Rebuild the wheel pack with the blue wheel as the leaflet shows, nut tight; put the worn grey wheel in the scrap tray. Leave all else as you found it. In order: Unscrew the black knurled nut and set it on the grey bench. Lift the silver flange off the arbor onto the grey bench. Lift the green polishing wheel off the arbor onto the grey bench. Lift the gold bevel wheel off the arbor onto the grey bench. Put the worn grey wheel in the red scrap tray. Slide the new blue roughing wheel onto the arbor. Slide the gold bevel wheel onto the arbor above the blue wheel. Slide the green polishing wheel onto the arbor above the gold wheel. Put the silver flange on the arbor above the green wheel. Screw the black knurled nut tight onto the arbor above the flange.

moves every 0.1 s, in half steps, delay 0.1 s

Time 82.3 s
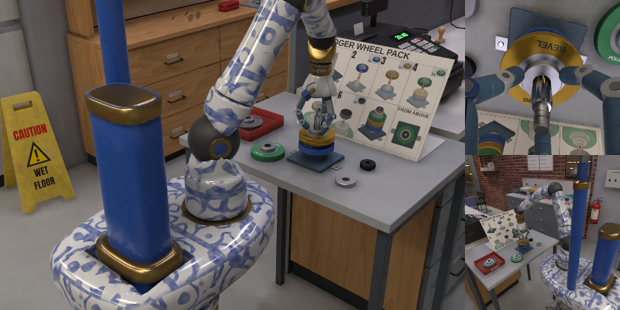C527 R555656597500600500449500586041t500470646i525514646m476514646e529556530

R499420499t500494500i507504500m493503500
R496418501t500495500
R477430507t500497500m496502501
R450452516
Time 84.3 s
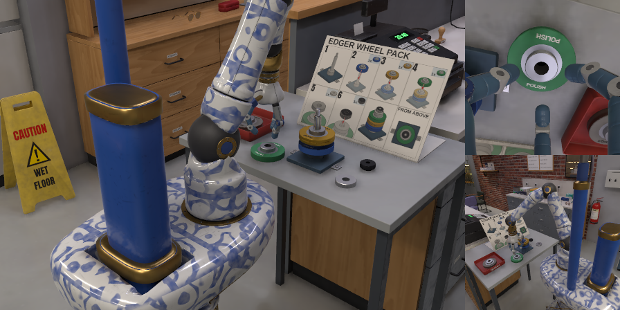C527 R521667607500600500449500586050t500466646i528516645m472517646e521555541

R501554501t500498501i503502501m497501501
R500536500t500501501i500500501m500500501
R499516499t500503501i499499502m502499502
Ri497498501m503498501
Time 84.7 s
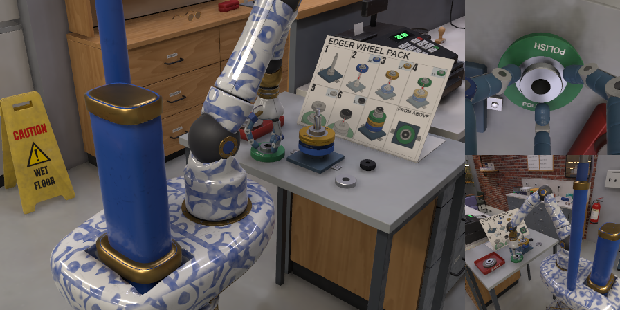C527 R521678607500600500449500586049t500467647i528516646m472516646e525560546

Rt500505500i496498500m504498500
Rt500505498i495497498m506497498
Rt500514495i484491493m517491493
Rt500521491i476486487m525485487
Rt500519492i478487488m523486488
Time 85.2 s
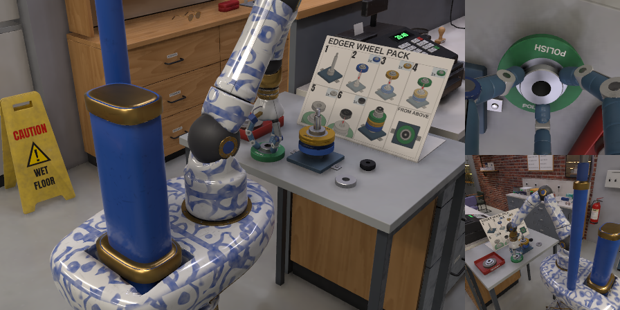C527 R521678606500600500449500586041t500471647i524514646m475514646e525560547

Rt500518493i480488490m521487489
Rt500516494i481489491m519488490
Ri482489491
R500496500t500515494i483490492m518489491
R500488500
R500472500
R503444500
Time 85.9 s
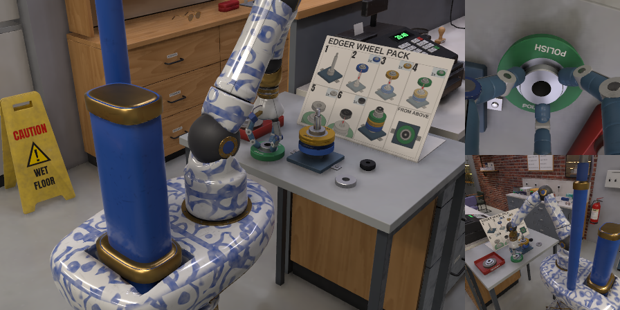C527 R521676607500600500449500586038t500472646i523513646m477514646e525559546

R506414497
R516388494e472466445
R529374490
R545374484
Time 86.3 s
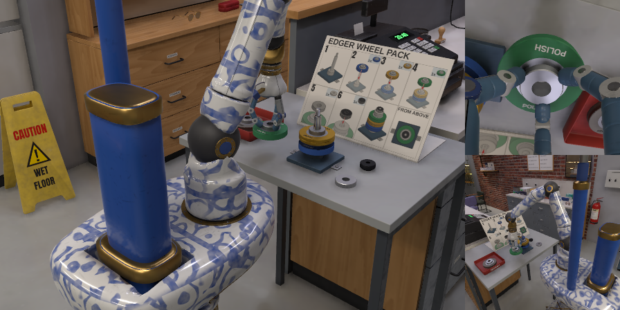C527 R523660606500600500449500586038t500472646i523513646m477514646e520553537

R560380480
R579396474
R594416469
R601452468
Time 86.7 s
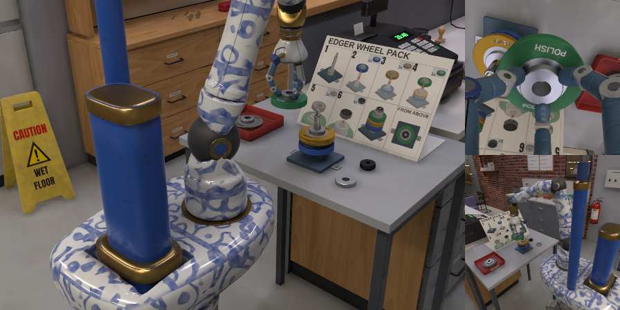C527 R538633602500600501449499586038t500472646i523513646m477514646e513549527

R596488470
R566518478
R532530487
R510522496
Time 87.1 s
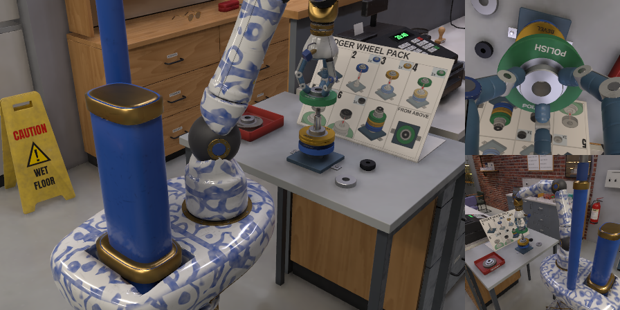C527 R555633596499600500449500586038t500472646i523513646m477514646e519550526

R503508500
hold
hold
Rm517488491
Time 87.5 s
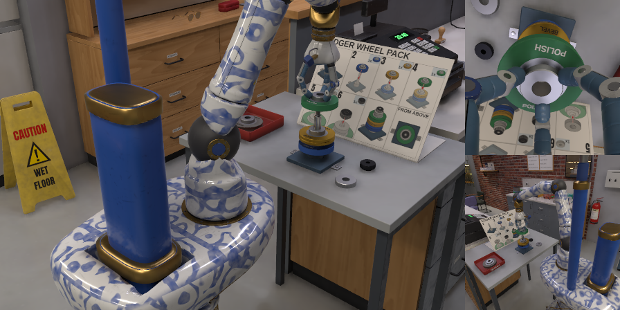C527 R556635596500600500449500586038t500472646i523513646m477514646e521551526

hold
R499506499
R497520500
R496532501
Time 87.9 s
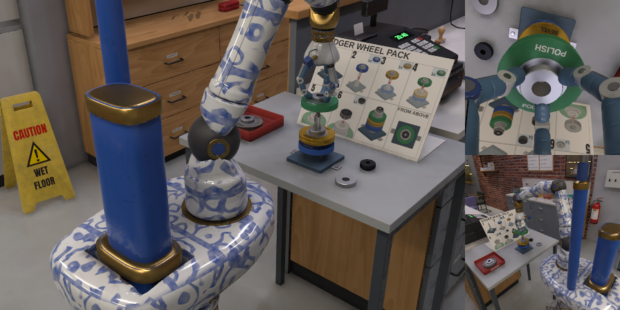C527 R556636596500600500449500586038t500472646i523513646m476513646e521551526

R499538501
R500538500
R500534500
R500532500
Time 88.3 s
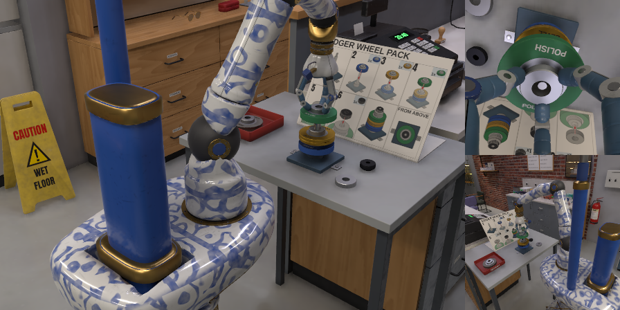C527 R555645597500600500449500586038t500472646i523513646m476513646e523552528

R499534499
R500528500
R500520500
R500512500
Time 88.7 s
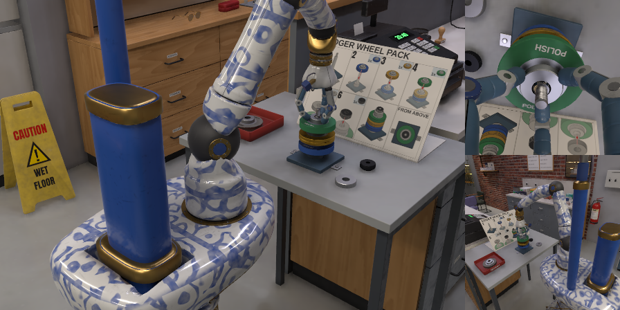C527 R555652597500600500449500586038t500472646i523513646m476513646e526554529

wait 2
Rt500508497i492494496m509494496
R501496499t500499500i499500500m501500500
R501486499i501500500m499500500e500498492
R500468500t500499500i501501500m499500500
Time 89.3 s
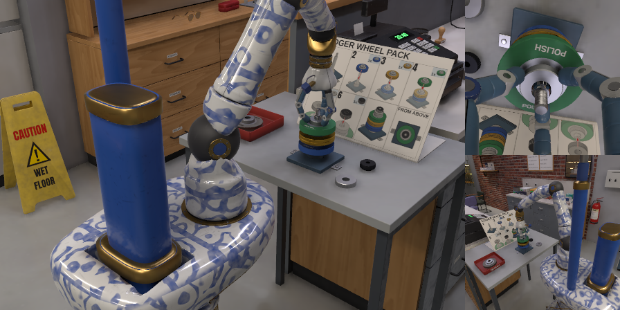C527 R555653597500600500449500586039t500471646i523513646m476514646e526554529

R500442500t500498500i501501500m498501500
R500426497t500494500i505503500m494503500
R508426476t500489500i511506500m490506500
R519438453m490506500
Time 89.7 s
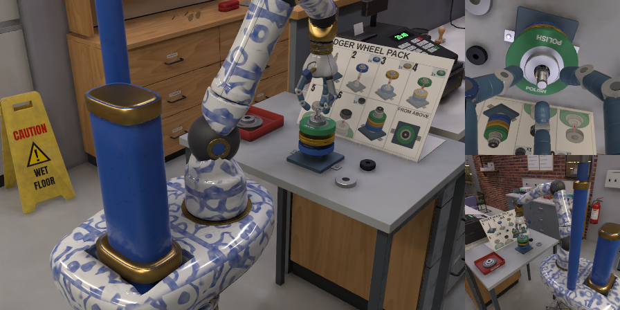C527 R556642597500600500449500586045t500468646i526515646m473515646e523552527

R532462425
R543488407i504502500
R545524403
R543554410
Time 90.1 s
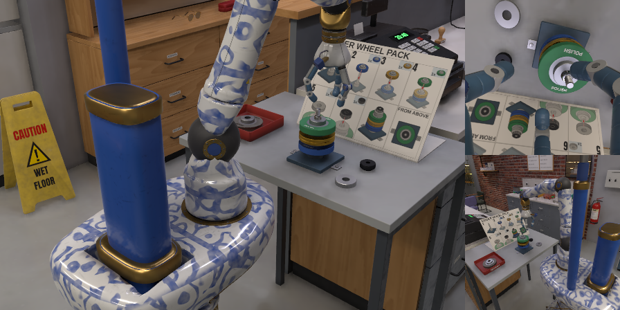C527 R562633582500600501449500586066t500459646i535520646m464520646e515548520

R533582430
R525596448
R516598467
R507592481e551522494
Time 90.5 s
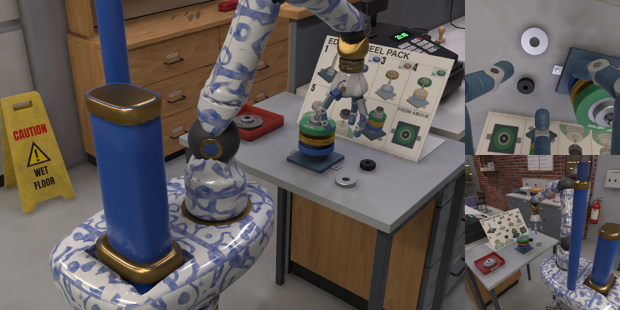C527 R570649567500600500449499586067t500459646i536521646m464521646e518549516

R502574493
R500554497
R500528500
hold
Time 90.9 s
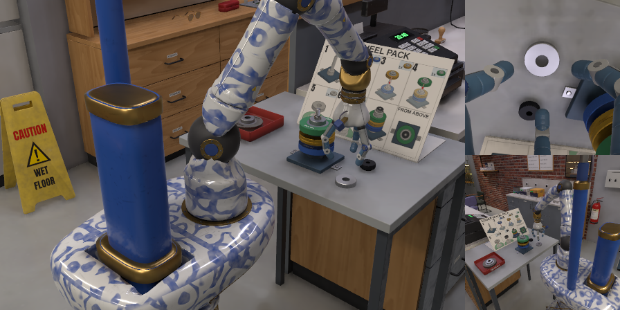C527 R571666564500600500449500586067t500459646i536521646m464521646e528553516

hold
hold
R500518500t500501500i499500500m501500500
R500538500t500503500i496498500m504498500
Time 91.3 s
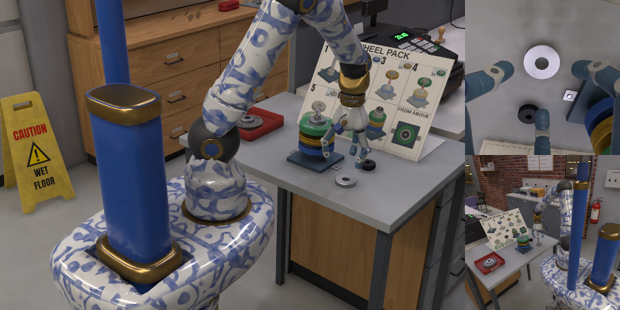C527 R571667564500600500449500586067t500459646i536521646m464521646e529553516

R501556501t500501500i499500500m501500500
R500564503t500503500i496498500m504498500
R500554500t500499500i501500500m499500500
R500536500t500502500i498499500m502499500
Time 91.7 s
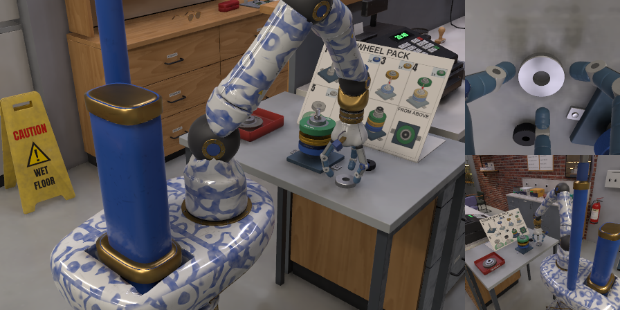C527 R571679564500600500449500586062t500461646i534520646m466520646e536558518

R500516500t500505500i496498500m504498500
R500504500t500505500i496498500
Rt500505500i496498500
R499500499500498500500t500499500i497498500m504498500
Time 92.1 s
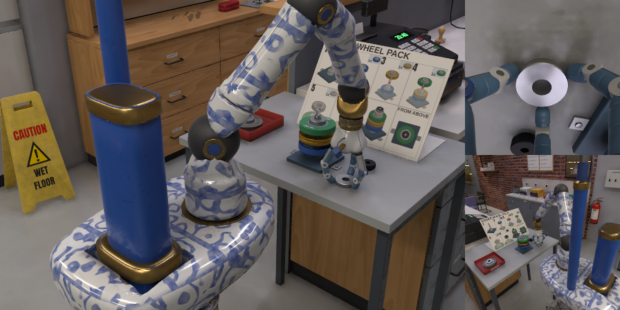C527 R571682564500600500449500586055t500465646i531518646m469518646e538560520

Rm504498500
Rt500506499i495496499m505497499
Rt500516496i483490494m516490494
Rt500525491i473484487m526484487
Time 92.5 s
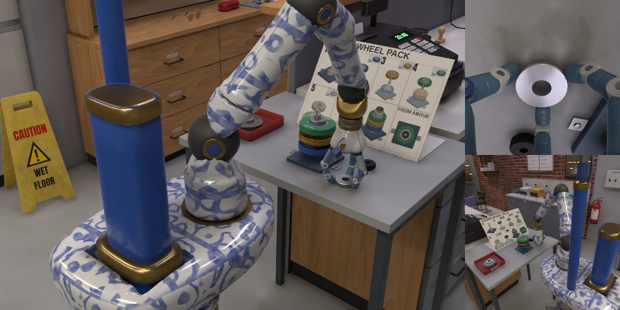C527 R571682564500600500448500586051t500466646i529517646m472517646e538560519

Ri473484486m526484486
Rt500520492i477486489m523487489
R500500500t500517494i480487491m520489491
Rt500516494i482488492m518490492
Rt500515495i483489493m517490493
Rt500514495m516491493
R500498500i484490493
R500488500m516491494
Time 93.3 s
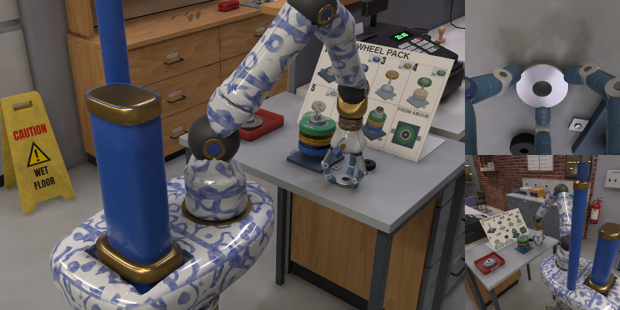C527 R571682564500600500448500586048t500467646i527517646m473516646e538560520

R500474500
R499452501i483489493m517490493
R500430503
R497408508
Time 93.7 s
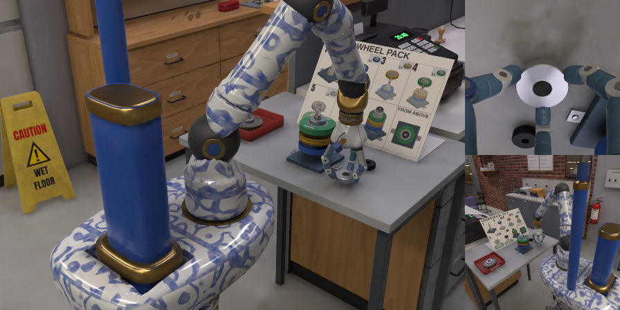C527 R571677564500600500448500586048t500467646i528517646m473516646e535557518

R494394514
R489388523
R484390533
R478398547
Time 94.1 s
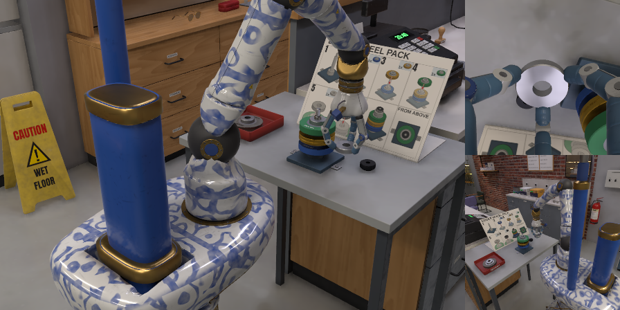C527 R570655567501600500449500586048t500467646i528517646m473516646e522550516

R473408562
R465428580
R460452590
R462484586e531514526
